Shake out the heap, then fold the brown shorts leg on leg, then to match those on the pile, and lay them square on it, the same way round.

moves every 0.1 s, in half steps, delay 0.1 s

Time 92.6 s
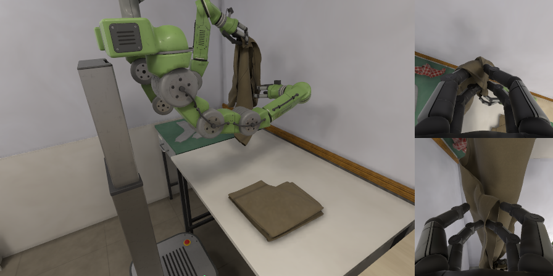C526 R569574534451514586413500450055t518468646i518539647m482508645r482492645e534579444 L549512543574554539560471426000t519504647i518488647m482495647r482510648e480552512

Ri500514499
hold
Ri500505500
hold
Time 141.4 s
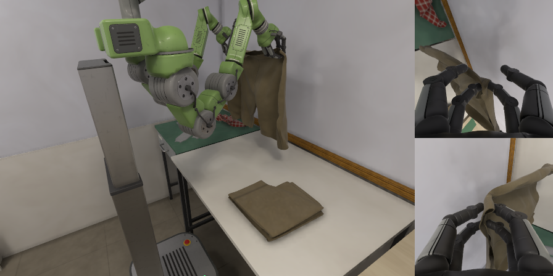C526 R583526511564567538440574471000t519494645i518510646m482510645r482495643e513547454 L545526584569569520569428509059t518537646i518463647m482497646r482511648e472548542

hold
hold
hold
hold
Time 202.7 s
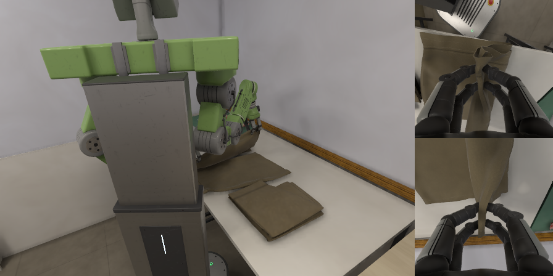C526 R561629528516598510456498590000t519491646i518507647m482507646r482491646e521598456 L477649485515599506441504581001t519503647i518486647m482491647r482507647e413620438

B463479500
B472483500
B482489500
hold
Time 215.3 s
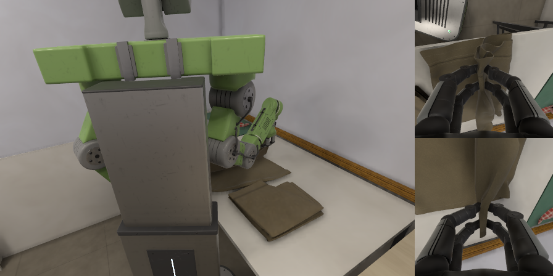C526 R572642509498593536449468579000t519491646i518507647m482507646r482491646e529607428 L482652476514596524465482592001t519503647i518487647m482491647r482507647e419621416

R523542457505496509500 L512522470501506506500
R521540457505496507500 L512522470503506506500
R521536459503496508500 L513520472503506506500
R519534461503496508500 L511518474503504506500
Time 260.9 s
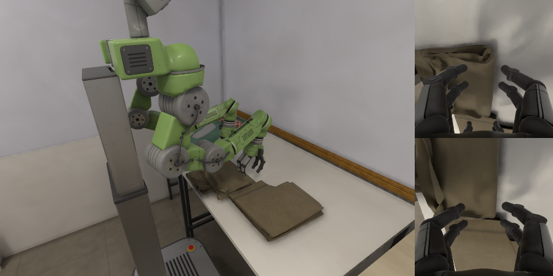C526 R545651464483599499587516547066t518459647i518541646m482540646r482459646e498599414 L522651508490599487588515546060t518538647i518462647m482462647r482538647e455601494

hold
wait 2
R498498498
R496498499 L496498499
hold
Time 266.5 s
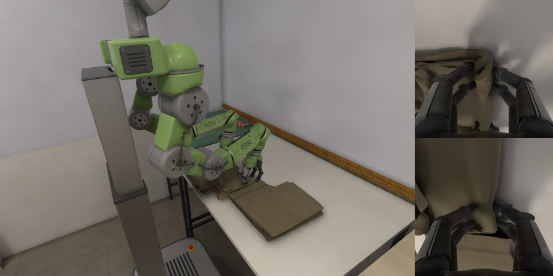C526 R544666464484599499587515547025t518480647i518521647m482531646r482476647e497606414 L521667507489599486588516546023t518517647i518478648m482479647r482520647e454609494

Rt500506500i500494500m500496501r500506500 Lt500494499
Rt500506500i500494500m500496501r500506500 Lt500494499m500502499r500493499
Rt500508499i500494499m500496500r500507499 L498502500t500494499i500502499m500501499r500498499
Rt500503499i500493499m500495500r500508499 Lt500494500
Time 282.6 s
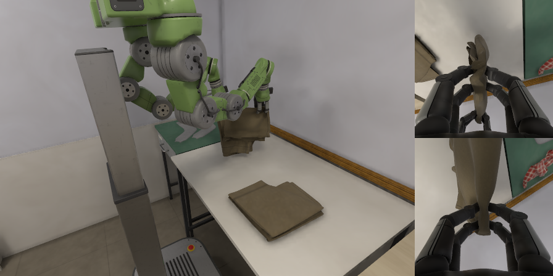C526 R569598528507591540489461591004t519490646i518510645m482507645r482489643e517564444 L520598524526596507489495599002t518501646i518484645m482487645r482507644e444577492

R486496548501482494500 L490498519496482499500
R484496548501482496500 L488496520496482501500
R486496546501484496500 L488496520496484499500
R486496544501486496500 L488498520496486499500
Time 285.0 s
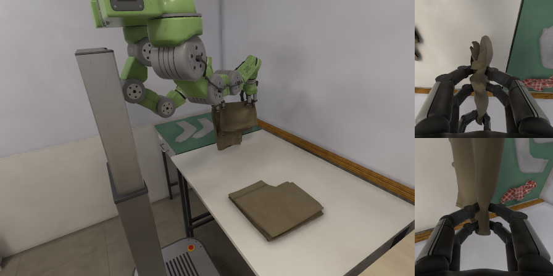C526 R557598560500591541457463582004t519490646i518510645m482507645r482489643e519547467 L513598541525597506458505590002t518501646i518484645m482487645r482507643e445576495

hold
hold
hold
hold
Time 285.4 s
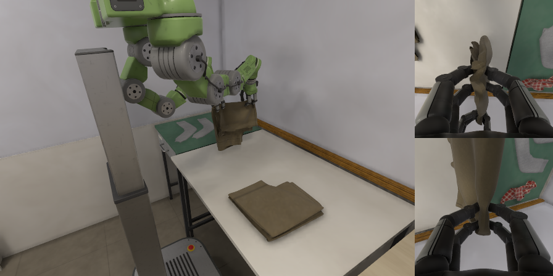C526 R557598560500591541457463582004t519490646i518510645m482507645r482489643e519547467 L513598541525597506458505590002t518501646i518484645m482487645r482507643e445576495

hold
hold
hold
hold
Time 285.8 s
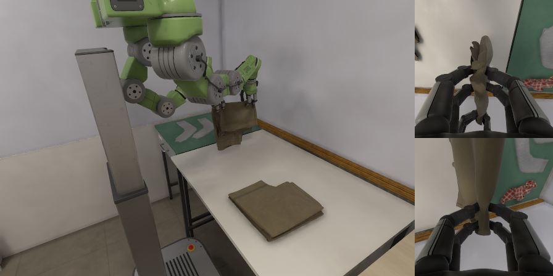C526 R557598560500591541457463582004t519490646i518510645m482507645r482489643e519547467 L513598541525597506458505590002t518501646i518484645m482487645r482507643e445576495

hold
hold
hold
hold
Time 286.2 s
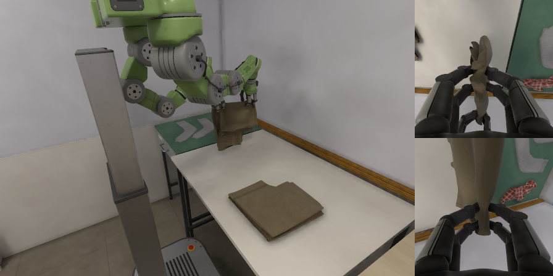C526 R557598560500591541457463582004t519490646i518510645m482507645r482489643e519547467 L513598541525597506458505590002t518501646i518484645m482487645r482507644e445576495

hold
hold
hold
hold
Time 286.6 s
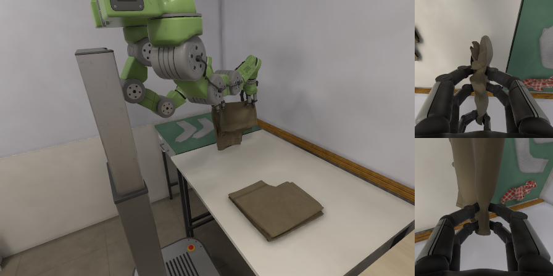C526 R557598560500591541457463582004t519490646i518510645m482507645r482489643e519547467 L513598541525597506458505590002t518501646i518484645m482487645r482507644e445576495

hold
hold
hold
hold
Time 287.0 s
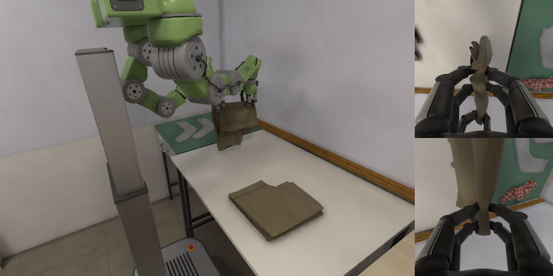C526 R557598560500591541457463582004t519490646i518510645m482507645r482489643e519547467 L513598541525597506458505590002t518501646i518484645m482487644r482507644e445576495

hold
B498494501
B494483502
B489471503
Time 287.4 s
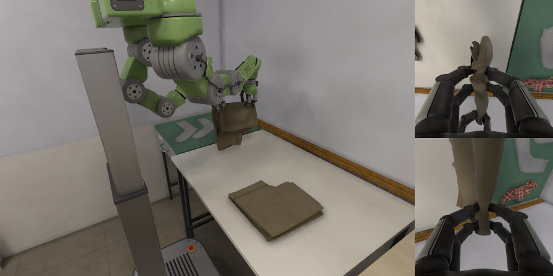C526 R557599560500591541457463582004t519490646i518510645m482507645r482489643e520547466 L513599540525597505457506590002t518501646i518484645m482487644r482507644e446576495

B486461504
B483452504
B480446505
B479442506
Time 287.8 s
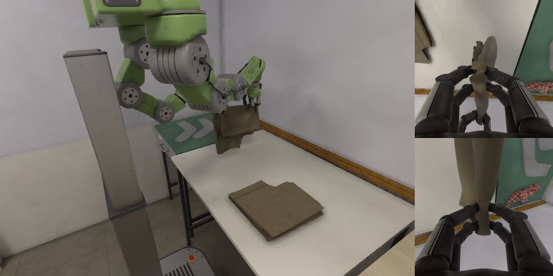C526 R559598541500591541456463582004t519490646i518510645m482507645r482489643e522548449 L515598520525597506456505590002t518501646i518484645m482487644r482507644e447576477

B479441507
B480443506
B481446505
B483453505
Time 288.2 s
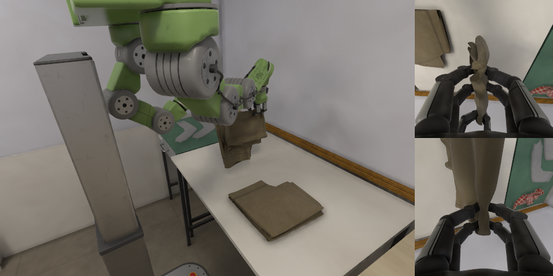C526 R561598516499591541454463581004t519490646i518510645m482507645r482489643e525547424 L517598495524597507455505589002t518501646i518484645m482487644r482507644e451576451

B485460504
B489470503
B494482502
hold
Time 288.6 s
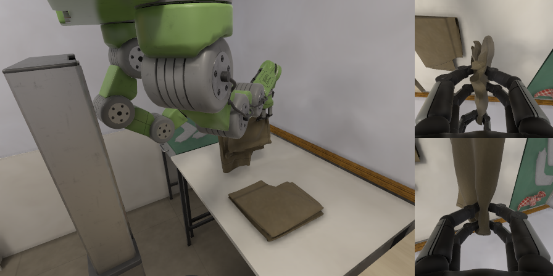C526 R562597499498591542453462580004t519490646i518510645m482507645r482489643e528547406 L519598478524597508454505588002t518501646i518484645m482487644r482507644e453576432

B499499500
B499499500
B499498501
B499497500
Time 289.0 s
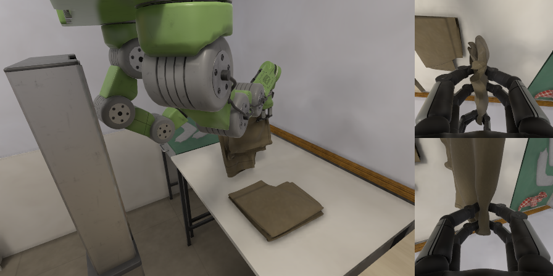C526 R562599501498591541453463580004t519490646i518510645m482507645r482489643e529547405 L519599479524597506454506588002t518501646i518484645m482487644r482507644e453577430

B499496500
B498495500
B498494501
B498493501
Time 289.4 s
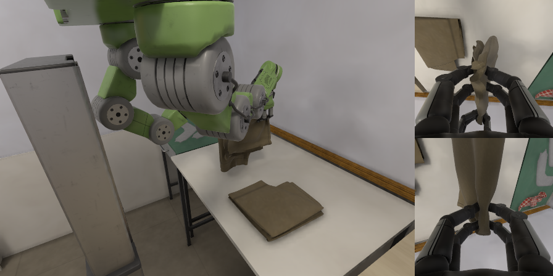C526 R562598497498591541453463580004t519490646i518510645m482507645r482489643e529547403 L519598476524597507454505588002t518501646i518484645m482487644r482507644e454576428

B498493501
B497493501
B497493501
B497492501
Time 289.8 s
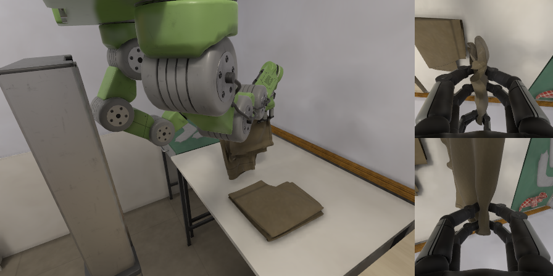C526 R563598495498591541453463580004t519490646i518510645m482507645r482489643e529547400 L519598474524597507453506588002t518501646i518484645m482487644r482507644e454576425

B497491501
B496490501
B496490501
B497490501
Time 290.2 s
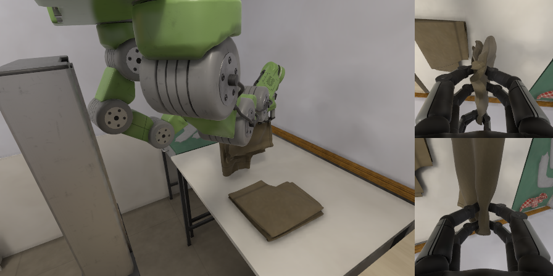C526 R563598491498591541453463580004t519490646i518510645m482507645r482489643e530547396 L520598469524597507453505588002t518501646i518484645m482487644r482507644e455576421

B497490501
B496490501
B496490501
B496490501
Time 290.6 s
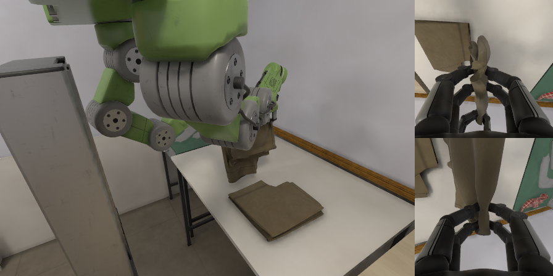C526 R564598487498591541453463580004t519490646i518510645m482507645r482489643e531547392 L520598465524597507453505588002t518501646i518484645m482487644r482507644e455576417

B497490501
B497491501
B497491501
L500498498 B496491501
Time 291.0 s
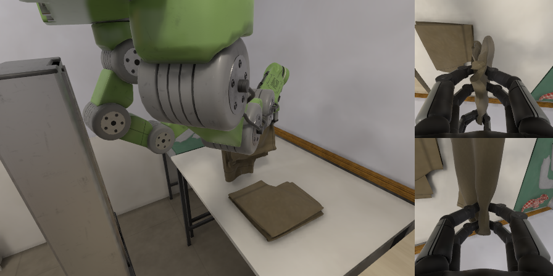C526 R564598483498591541452463580004t519490646i518510645m482507645r482489643e532547388 L521598461524597507452505588002t518501646i518484645m482487644r482507644e456576412

B497492501
B497493500
B497493500
B497493501
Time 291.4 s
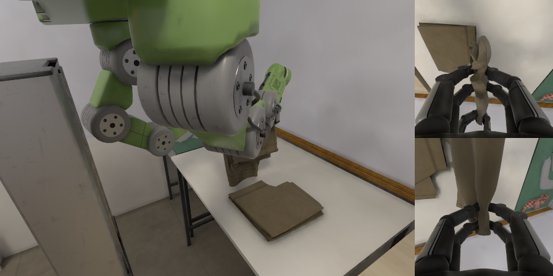C526 R564598479498591541452463580004t519490646i518510645m482507645r482489643e532547384 L522598457524597507452505588002t518501646i518484645m482487644r482507644e457576408

B498494501
B499495501
B499496500
B499496500
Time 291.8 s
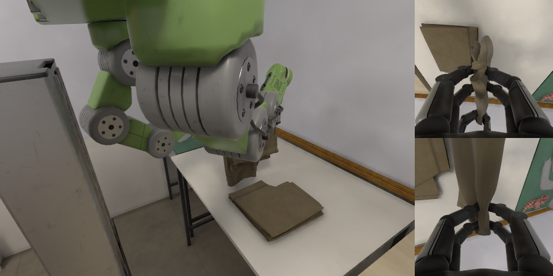C526 R565598477498591541452463579004t519490646i518510645m482507645r482489643e533547381 L522598455524597507452505588002t518501646i518484645m482487644r482507644e457576406

B499497500
hold
B499499500
hold
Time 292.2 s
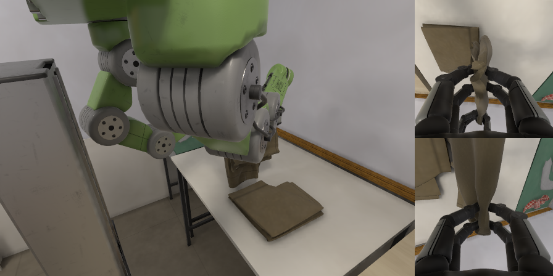C526 R565598476498591541452463579004t519490646i518510645m482507645r482489643e533547380 L522598454524597507452505588002t518501646i518484645m482487644r482507644e457576404

hold
hold
hold
hold
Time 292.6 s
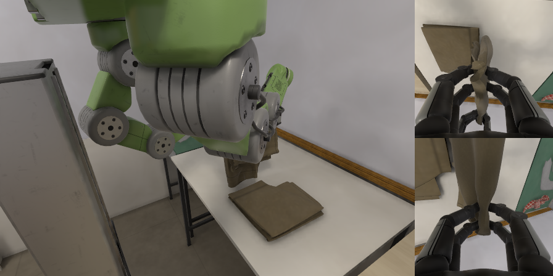C526 R565598476498591541452463579004t519490646i518510645m482507645r482489643e533547380 L522598454524597507452505588002t518501646i518484645m482487644r482507644e457576404

hold
hold
hold
hold
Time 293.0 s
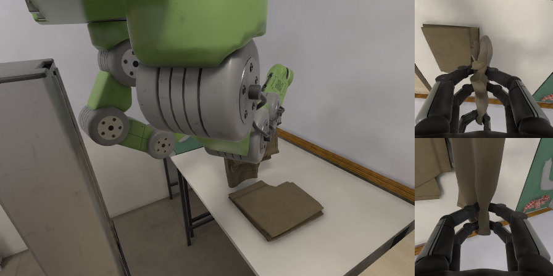C526 R565598476498591541452463579004t519490646i518510645m482507645r482489643e533547380 L522598454524597507452505588002t518501646i518484645m482487644r482507644e457576404

hold
hold
hold
hold
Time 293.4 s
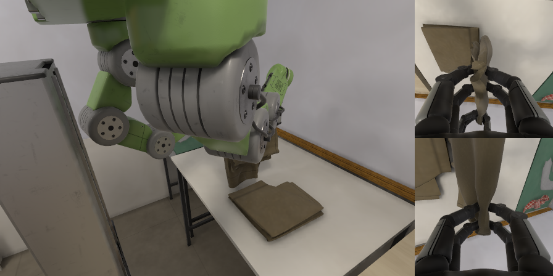C526 R565598476498591541452463579004t519490646i518510645m482507645r482489643e533547380 L522598454524597507452505588002t518501646i518484645m482487644r482507644e457576404

hold
hold
hold
hold
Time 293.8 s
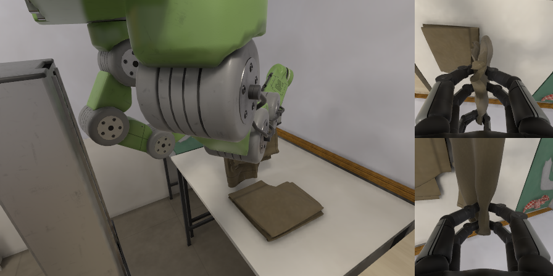C526 R565598476498591541452463579004t519490646i518510645m482507645r482489643e533547380 L522598454524597507452505588002t518501646i518484645m482487644r482507644e457576404

hold
hold
hold
hold
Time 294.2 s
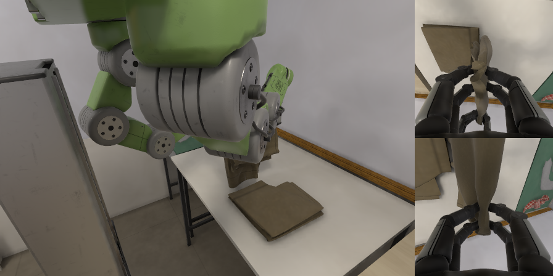C526 R565598476498591541452463579004t519490646i518510645m482507645r482489643e533547380 L522598454524597507452505588002t518501646i518484645m482487644r482507644e457576404

hold
R501506492 L501506492
R504514485 L504514487
R506518483 L506518483500500498500
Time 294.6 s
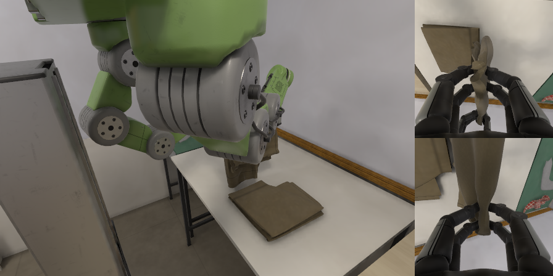C526 R565600475498591541452463579004t519490646i518510645m482507645r482489643e533547379 L522600453524597507452505588002t518501646i518484645m482487644r482507644e457577404

R506520483 L506520481
R506524481 L506522481500500498500
R508524481 L505524479
R509526479 L507526477498500498500
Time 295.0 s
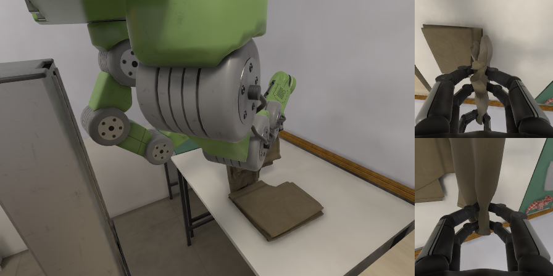C526 R567605472498591541452463579004t519490646i518510645m482507645r482489643e533551377 L524605450525597507452506588002t518501646i518484645m482487644r482507644e456581402

R509528477 L509528475
R511532474500498500500 L511530474
R513534474 L511532474500498498500
R513534474500500498500 L511534472498498498500
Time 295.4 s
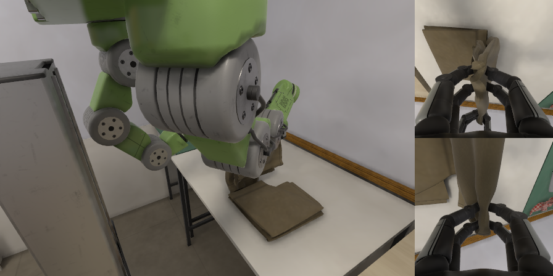C526 R569612467497591541452463579004t519490646i518510645m482507645r482489643e534556374 L526612445525597506452507587002t518501646i518484645m482487644r482507644e454584401

R513536472 L512536470
R512536470500500498500 L512536470498500498500
R512538470 L512536470
R514536470 L514536468
